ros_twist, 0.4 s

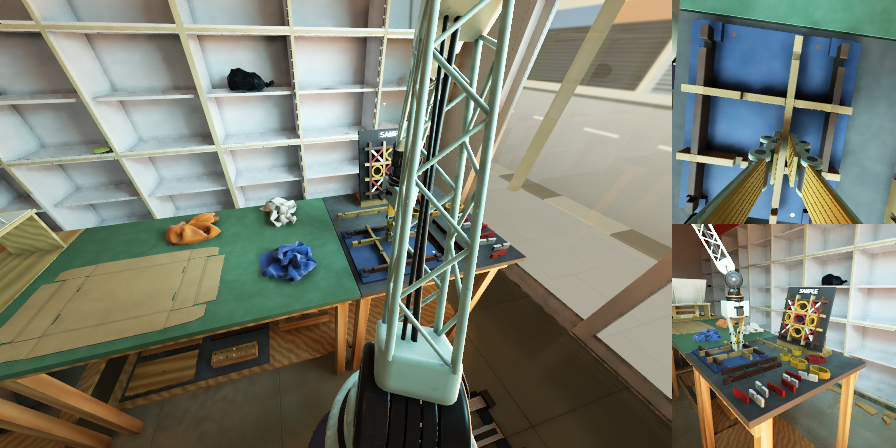R 340 -543 47, -1 0 -100, 83 -56 -1, 11. Base. Camera 37 145 651, 52 -60 -61, -75 -66 0

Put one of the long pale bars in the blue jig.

twist: {linear: {x: 0.002, y: 0.006, z: -0.013}, angular: {x: 0.00, y: 0.00, z: 0.00}}
gripper: {position: 0.000}
cmd_vel: {linear: {x: 0.000, y: 0.000}, angular: {z: 0.000}}
